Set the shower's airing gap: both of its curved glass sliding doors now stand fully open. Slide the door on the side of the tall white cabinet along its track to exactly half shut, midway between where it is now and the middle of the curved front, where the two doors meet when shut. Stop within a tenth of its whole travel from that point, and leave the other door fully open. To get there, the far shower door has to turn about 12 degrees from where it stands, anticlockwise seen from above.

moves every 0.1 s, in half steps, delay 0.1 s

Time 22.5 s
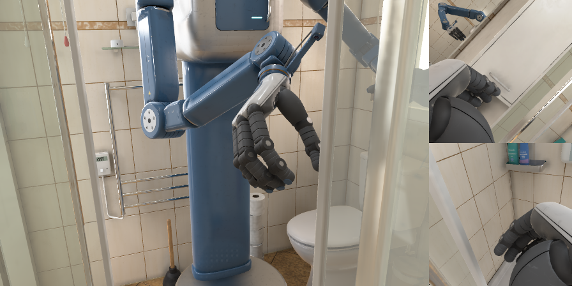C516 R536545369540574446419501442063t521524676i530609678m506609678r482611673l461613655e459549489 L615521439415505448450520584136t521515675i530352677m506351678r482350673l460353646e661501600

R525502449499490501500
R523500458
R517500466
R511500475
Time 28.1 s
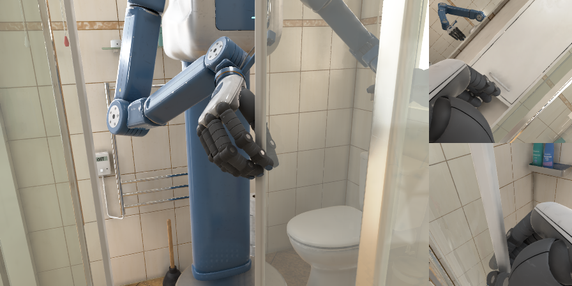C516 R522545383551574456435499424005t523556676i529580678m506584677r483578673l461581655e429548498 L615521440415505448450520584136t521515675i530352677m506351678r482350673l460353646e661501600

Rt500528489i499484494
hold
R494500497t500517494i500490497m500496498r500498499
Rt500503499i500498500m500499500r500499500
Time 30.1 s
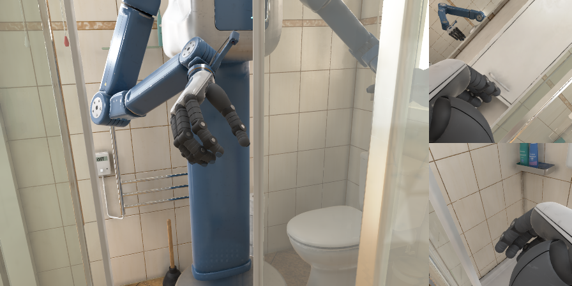C516 R506544407552574457437499423078t521518677i530615678m506618678r482616673l461619655e410544517 L615521440415505448450520584136t521515675i530352677m506351678r482350673l460353646e661501600

R500504503m500498500
hold
hold
hold
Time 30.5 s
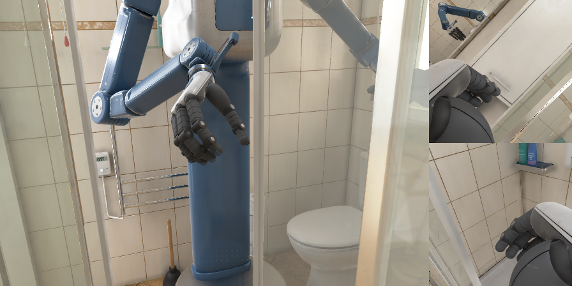C516 R507544409552574457437500423079t521517676i530616678m506617678r482617672l461620655e409544519 L615522439415505448450520584136t521515675i530352677m506351678r482350673l460353646e661502599

hold
hold
hold
hold
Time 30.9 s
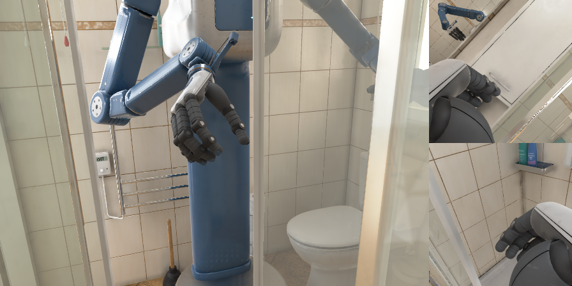C516 R506544409552574457437500423079t521517676i530616678m506617678r482617672l461620655e409544519 L615521440415505448450520584136t521515675i530352677m506351678r482350673l460353646e661501599

hold
hold
hold
hold
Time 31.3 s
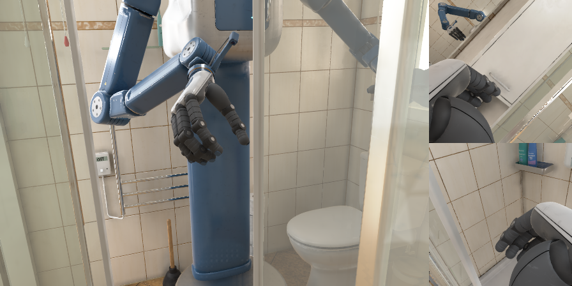C516 R507544409552574457437500423079t521517676i530616678m506617678r482617672l461620655e409544519 L615522439415505448450520584136t521515675i530352677m506351678r482350673l460353646e661501599

hold
hold
hold
hold
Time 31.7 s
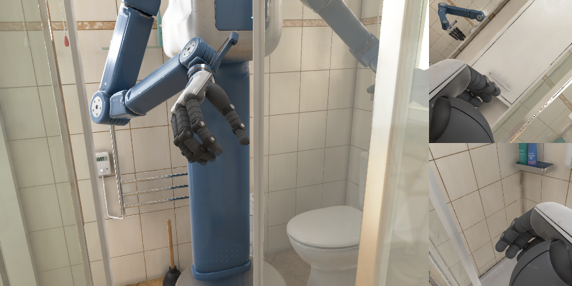C516 R507544409552574457437500423079t521517676i530616678m506617678r482617672l461620655e409544519 L615521439415505448450520584136t521515675i530352677m506351678r482350673l460353646e661501599

done
